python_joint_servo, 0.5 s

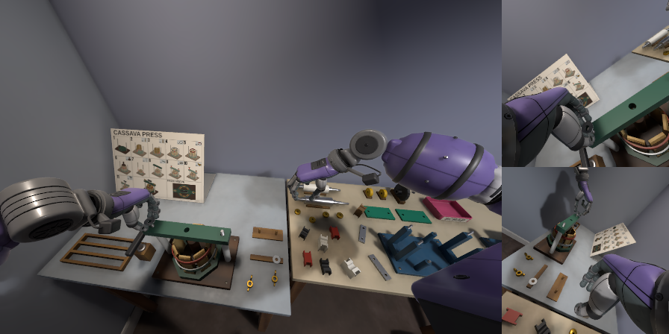R joints 45 76 -33 112 98 -58 -38, 411 -280 202, 0 1 -100, 50 87 1, 31, tips 15 23 125, 24 69 126, 6 70 125, -10 40 66. L joints 90 63 -83 125 52 -59 46, 453 164 209, 0 0 -100, -92 40 0, 20, tips 15 -29 124, 24 -65 125, 6 -64 125, -10 -40 63. Torso joints 485. Base. Camera 138 -25 606, 73 -22 -65, -29 -96 0
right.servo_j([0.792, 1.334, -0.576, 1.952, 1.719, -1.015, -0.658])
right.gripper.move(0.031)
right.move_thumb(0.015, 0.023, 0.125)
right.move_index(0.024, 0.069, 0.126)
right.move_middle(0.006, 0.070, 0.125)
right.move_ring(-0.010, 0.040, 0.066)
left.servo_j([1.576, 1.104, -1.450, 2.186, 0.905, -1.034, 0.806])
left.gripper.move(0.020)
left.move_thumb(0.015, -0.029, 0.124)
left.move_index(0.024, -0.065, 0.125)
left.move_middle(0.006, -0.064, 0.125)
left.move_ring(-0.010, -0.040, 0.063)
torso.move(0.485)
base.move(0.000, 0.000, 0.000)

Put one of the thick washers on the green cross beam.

right.move_thumb(0.014, 0.023, 0.125)
left.servo_j([1.554, 1.098, -1.458, 2.180, 0.875, -1.021, 0.817])
left.gripper.move(0.005)
left.move_thumb(0.015, -0.032, 0.124)
left.move_index(0.024, -0.063, 0.125)
left.move_middle(0.006, -0.063, 0.125)
